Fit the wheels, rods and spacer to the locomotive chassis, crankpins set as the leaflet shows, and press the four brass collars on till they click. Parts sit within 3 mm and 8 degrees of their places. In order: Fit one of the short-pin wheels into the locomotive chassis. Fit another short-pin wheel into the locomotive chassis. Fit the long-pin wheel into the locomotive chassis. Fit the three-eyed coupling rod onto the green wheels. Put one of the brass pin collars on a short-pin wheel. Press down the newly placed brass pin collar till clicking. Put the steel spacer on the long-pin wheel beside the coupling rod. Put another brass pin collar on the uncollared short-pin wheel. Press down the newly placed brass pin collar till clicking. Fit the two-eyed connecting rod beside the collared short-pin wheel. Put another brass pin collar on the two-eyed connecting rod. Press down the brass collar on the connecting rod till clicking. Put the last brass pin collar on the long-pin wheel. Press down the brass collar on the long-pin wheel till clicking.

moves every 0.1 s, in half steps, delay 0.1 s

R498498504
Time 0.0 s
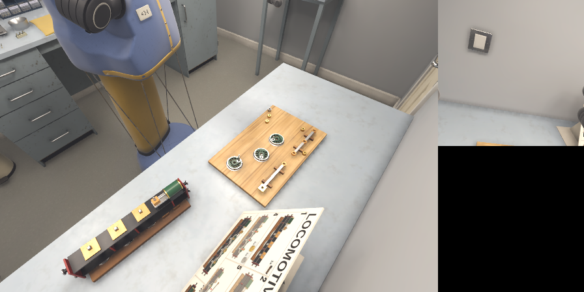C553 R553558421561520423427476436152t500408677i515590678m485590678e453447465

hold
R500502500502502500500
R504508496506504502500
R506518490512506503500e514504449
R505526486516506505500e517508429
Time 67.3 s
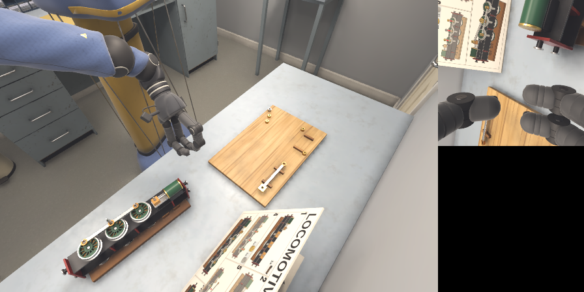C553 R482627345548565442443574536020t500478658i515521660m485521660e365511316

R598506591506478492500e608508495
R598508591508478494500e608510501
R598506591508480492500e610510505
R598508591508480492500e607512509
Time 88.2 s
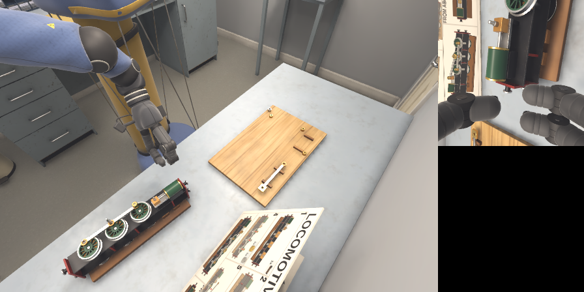C553 R463629335537574443447567552020t500478658i515520660m485520661e348512319

R511498520496498494500
R509498518494498494500
R515500521494498492500
R515496521494498492500
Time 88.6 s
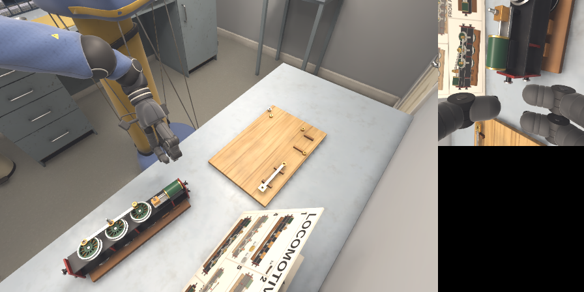C553 R465630338540570441449571549020t500478658i515520660m485520661e348513319

R509494516494498492500
R517494525498498492500e510510498
R534498546502494490500e545518488
R551500564503492488500e573532487
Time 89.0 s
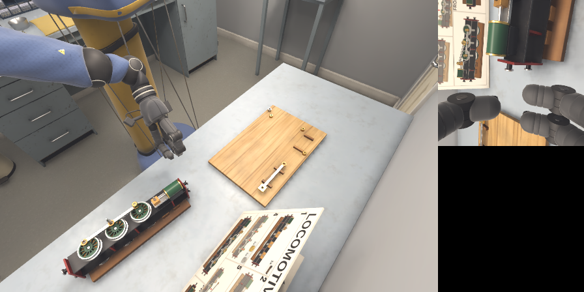C553 R468630343544567440452574547020t500478658i515520660m485520661e349516319

R558506575505492488500
R570510589509490486500
R583510596511488485500
R587510598511488485500e610544499
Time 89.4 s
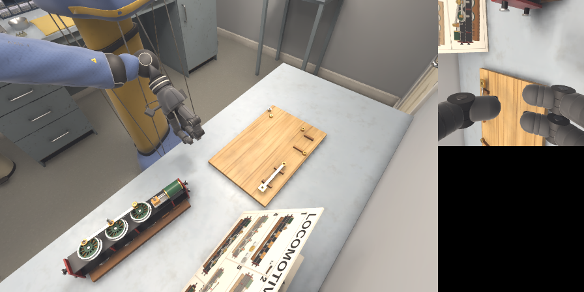C553 R482632360554566448456575550020t500478658i515520660m485520661e368524316

R589512596513488485500
R595512594513488487500
R594512590514488489500
R596512588516488491500
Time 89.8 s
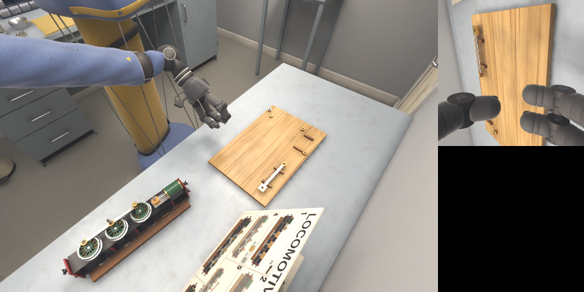C553 R502635380563565459458574553020t500478658i515520660m485520661e391533317

R580508572514490493500
R546504546512494501500
R521502523508496506500
R511500512508498508500
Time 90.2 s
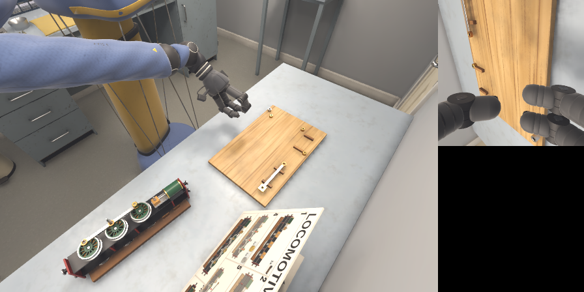C553 R517637392567567467458571557020t500478658i515520660m485520661e403539319

R513500511506498508500
R515500513506498508500e526494503
R517500515506498510500e540490504
R517500515506498510500e540492506
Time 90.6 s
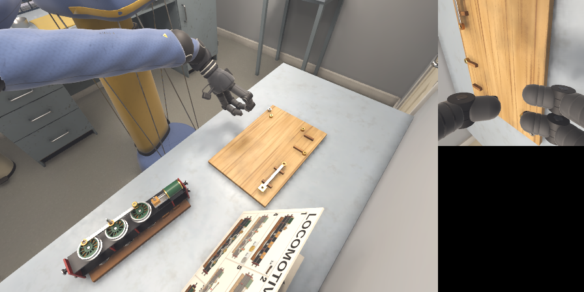C553 R521637395565571471454566559020t500478658i515520660m485520661e406540320

R517500513506500508500e540490506
R517498515506500508500e544486506
R519498517506500510500e550484508
R527498523509498518500e579472516
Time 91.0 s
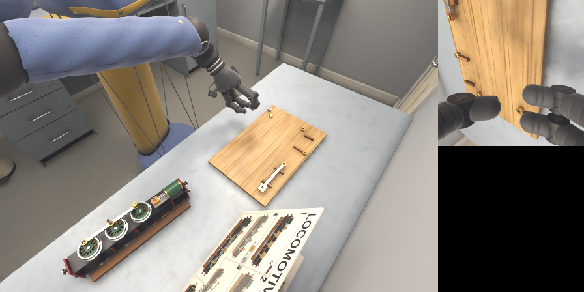C553 R524638397561575475450561562020t500478658i515520660m485520661e415538321

R535500528513498527500e599464521
R541500530516500533500
R546502534516500539500
R554506541518500549500
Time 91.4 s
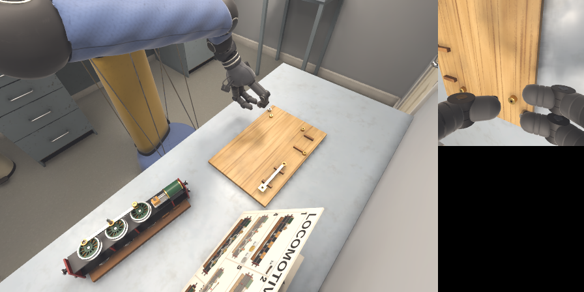C553 R532639403546587484439544566020t500478658i515520660m485520661e433532325

R564510547521500557500e639470564
R564516549519500553500e642458573
R556522545514500543500e628452574
R538524534507500530500e593464560
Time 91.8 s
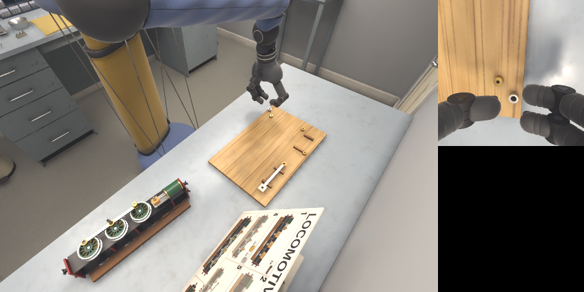C553 R543643411511599497429510570020t500478658i515520660m485520661e460526337

R521522521503500516500e554490539
R506514508502500506500e521504517
Re506506506
R498498502500498500500
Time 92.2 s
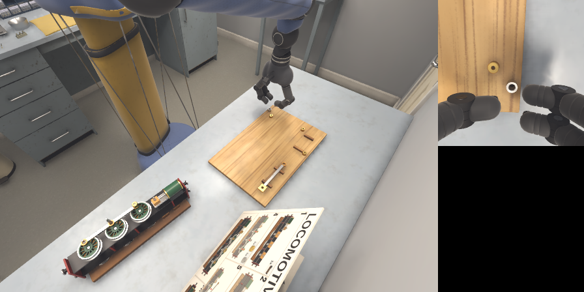C553 R547648415500600500429500570020t500478658i515520660m485520661e474521346

hold
hold
hold
R500500502
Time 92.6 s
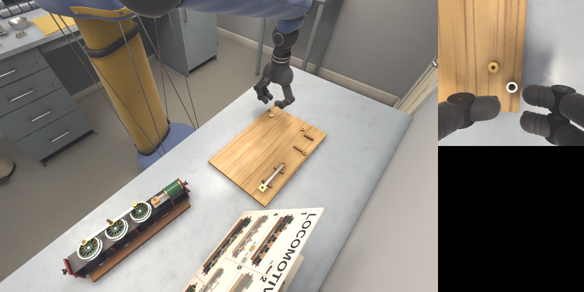C553 R547648415500600500428500569020t500478658i515520660m485520661e474521346

R498512502
R496528502
R498534504
R500530504500500500500
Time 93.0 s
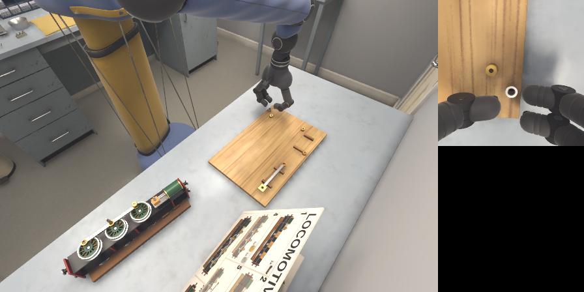C553 R547652415500600500428500569020t500478658i515520660m485520661e474523346

R500520504
R498514502
hold
hold
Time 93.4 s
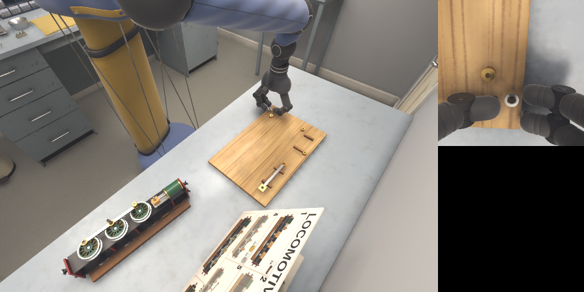C553 R547657415500600500428500569020t500478658i515520660m485520661e475527347

Rt500505501i500495500m500495500
Rt500506500m500494499
Ri500495500
Rt500504500i500500499m500500499
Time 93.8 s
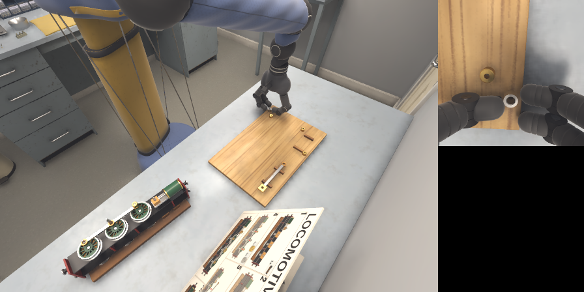C553 R547657415500600500428500569012t500483659i515518661m485518661e475527347

hold
Rt500503500
R500498502t500503500
Rt500503500
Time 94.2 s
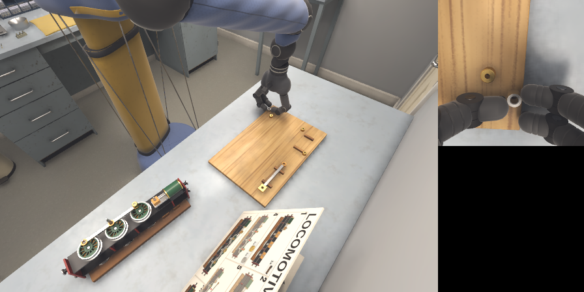C553 R547657415500600500428500569010t500486659i515519660m485519661e475527347

Rt500503500
Rt500498500
Rt500500499i500497499m500497499
Rt500502498i500496498m500496498
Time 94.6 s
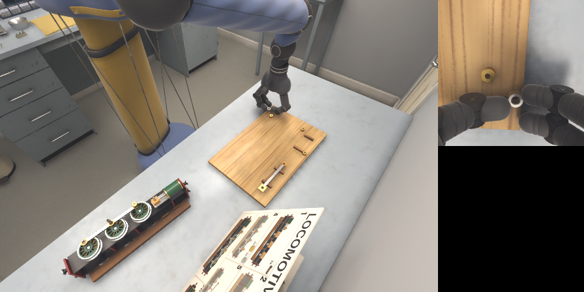C553 R547657415500600500428500569009t500488658i515519660m485519660e475527347

Rt500504498i500495498m500495498
R500490502t500503498
R500482502
R500478502t500503498
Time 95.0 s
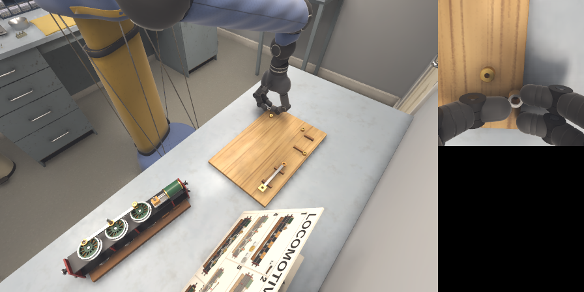C553 R547656415500600500428500569005t500489658i515518660m485515659e475527347

R498478504m500498499
R498476504i500495498
R498476502
R498482502
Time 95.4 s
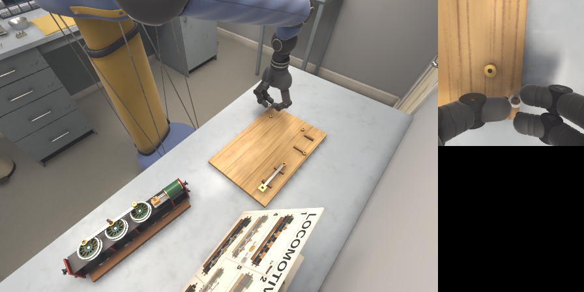C553 R547652415500600500428500569004t500489658i515518660m485513658e474524347

Rt500504498
hold
hold
hold
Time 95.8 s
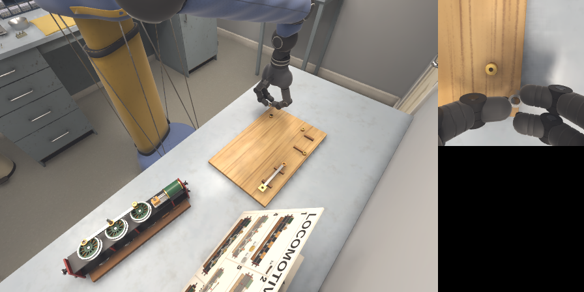C553 R547650415500600500428500569004t500489658i515517660m485513658e474523346

R494482498
R486464491
R473452477
R460452466e458468464
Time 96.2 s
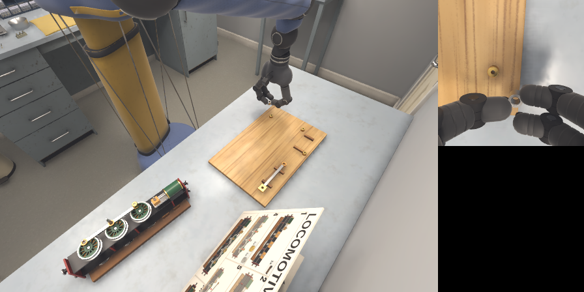C553 R545646413500600500428500569004t500489658i515517660m485513658e473521345

R448456450
R437462439500502500500
R429472429
R426478425
